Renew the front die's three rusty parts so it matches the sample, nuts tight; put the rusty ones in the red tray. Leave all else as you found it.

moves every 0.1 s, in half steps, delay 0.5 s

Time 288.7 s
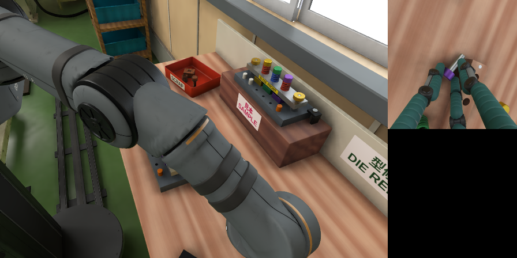C545 R531638311506591542497458591028e481545307

R500502498
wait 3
R500486498
R500468498
R500446502498500500500
R496434504492500502500
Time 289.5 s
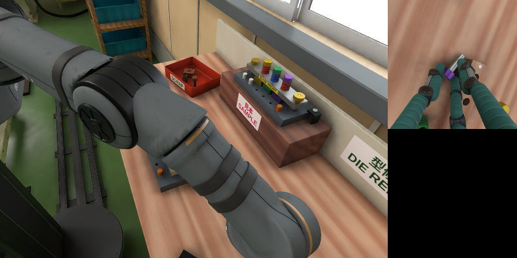C545 R531638311506590542497458591028e481545307

R492442506474502506500
R486462508458504508500e501416596
R482482512448504509500e501428612
R482496510446504509500e501452610
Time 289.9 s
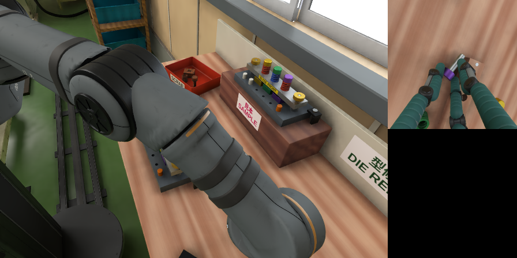C545 R531634311506591542497458591028e481541307

R484504506446506507500
R484510506446506507500
R484512508446504505500
R486512510446504505500
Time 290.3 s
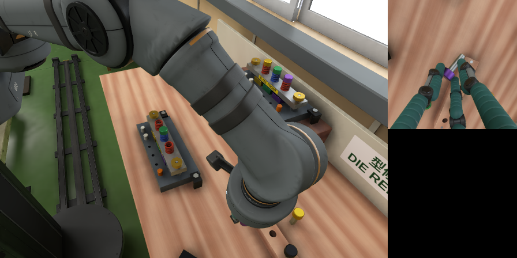C545 R529623312505598522500478598028e481524318

R486510510446506505500
R486510508446506505500
R486512506444504503500
R486514508444504501500
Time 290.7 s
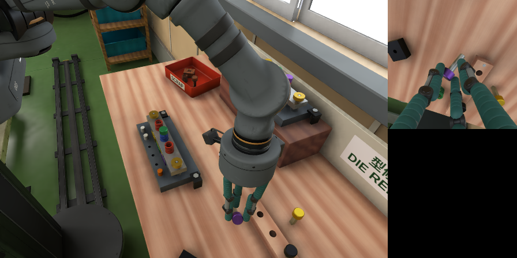C545 R525624313499599483504517598028e481517341

R488514510448504501500
R488514508452502501500
R492518506464502502500
R494520504478502500500
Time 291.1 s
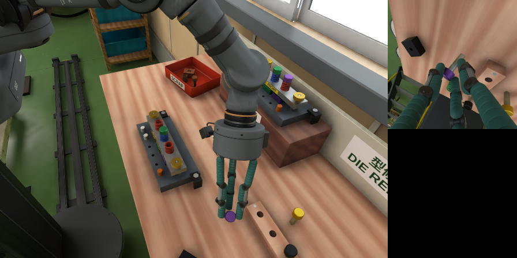C545 R522627315494585447506553585028e482524360

R496520502490500500500
R498518500
hold
hold
